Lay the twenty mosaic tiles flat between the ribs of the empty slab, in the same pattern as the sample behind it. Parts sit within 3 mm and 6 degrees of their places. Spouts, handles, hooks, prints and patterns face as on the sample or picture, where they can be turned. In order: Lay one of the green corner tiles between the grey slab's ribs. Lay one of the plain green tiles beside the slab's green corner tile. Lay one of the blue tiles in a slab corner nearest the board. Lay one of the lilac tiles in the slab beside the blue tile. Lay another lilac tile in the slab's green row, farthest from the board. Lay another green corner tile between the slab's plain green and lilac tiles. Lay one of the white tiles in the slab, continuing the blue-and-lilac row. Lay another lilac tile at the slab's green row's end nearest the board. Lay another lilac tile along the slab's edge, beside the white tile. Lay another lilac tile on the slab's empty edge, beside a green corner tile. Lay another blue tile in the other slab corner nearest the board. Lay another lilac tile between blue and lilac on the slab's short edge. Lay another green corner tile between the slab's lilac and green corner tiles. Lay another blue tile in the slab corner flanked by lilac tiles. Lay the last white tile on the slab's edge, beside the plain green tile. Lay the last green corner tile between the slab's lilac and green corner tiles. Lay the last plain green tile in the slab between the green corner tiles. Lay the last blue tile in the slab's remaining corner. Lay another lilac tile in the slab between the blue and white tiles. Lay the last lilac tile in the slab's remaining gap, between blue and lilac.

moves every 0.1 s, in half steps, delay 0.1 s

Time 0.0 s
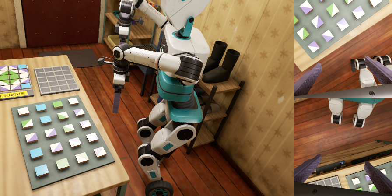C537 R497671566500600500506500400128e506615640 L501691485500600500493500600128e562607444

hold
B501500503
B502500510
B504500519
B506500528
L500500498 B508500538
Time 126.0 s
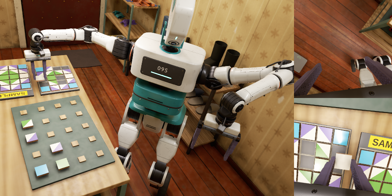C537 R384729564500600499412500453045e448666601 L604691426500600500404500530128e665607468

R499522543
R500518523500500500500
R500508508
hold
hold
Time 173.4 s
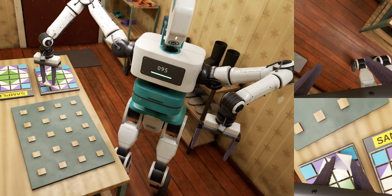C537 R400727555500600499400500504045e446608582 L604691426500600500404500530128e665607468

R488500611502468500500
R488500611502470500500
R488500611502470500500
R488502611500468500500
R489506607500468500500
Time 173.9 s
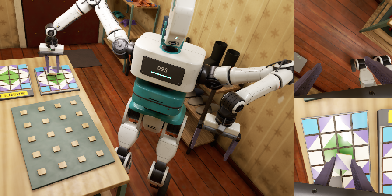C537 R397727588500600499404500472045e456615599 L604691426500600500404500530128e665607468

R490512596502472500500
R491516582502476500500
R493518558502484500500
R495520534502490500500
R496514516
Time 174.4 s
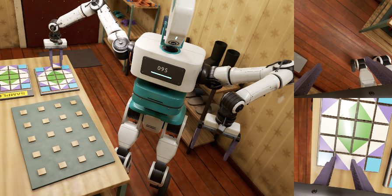C537 R395732608500600499411500454045e458624605 L604691426500600500404500530128e665607468

hold
hold
hold
R502506500
R502514500
R502514499
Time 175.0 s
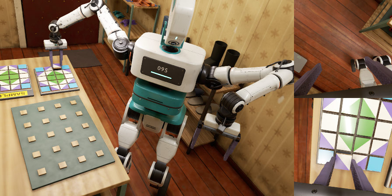C537 R395734608500600500411500454045e457625605 L604691426500600500404500530128e664607468

R502510499
R502508500
R500506500500500500510
R498502500500500500509
R500500500
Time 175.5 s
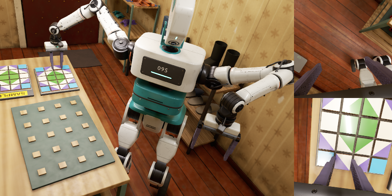C537 R395736608500600500411500454045e457626605 L604691426500600500404500530128e664607468

hold
hold
hold
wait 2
R500486498
R503470497
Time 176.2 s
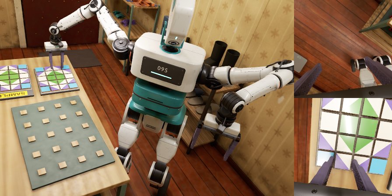C537 R395736608500600500411500454054e457626605 L604691426500600500404500530128e664607468

R514450493
R524440486500500500540
R530444481500500500540e539460502
R532456481500500500540
R532462481498500500540
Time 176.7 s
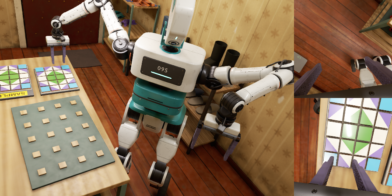C537 R400723605500600500411500454054e464616605 L604691426500600500404500530128e664607468

R532462479499498498540e507432456
R530464479499498498534e477400405
R530468479e461402377
R532470481e457422367
R531472485500502500500e457446367
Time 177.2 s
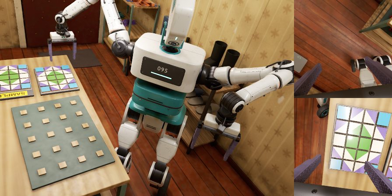C537 R408713600500600500412500453128e463596588 L604691426500600500404500530128e664607468

R527474484e459468376
R518480488e468486407
R506490493e485498455
Re495500488
hold
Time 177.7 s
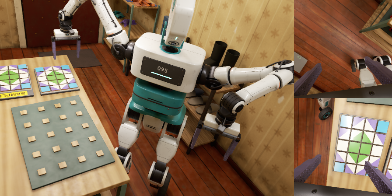C537 R414708596500600500411500454128e455588560 L604691426500600500404500530128e664607468

hold
hold
hold
hold
hold
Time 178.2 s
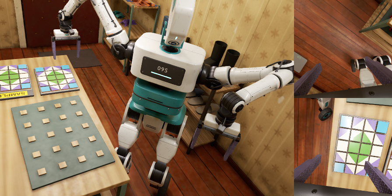C537 R414708596500600500411500454128e455588560 L604691426500600500404500530128e664607468

hold
hold
hold
hold
hold
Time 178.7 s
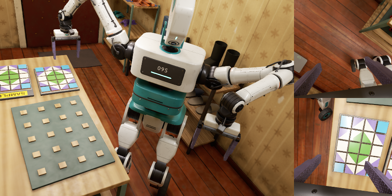C537 R414708596500600500411500454128e455588560 L604691426500600500404500530128e664607468

done
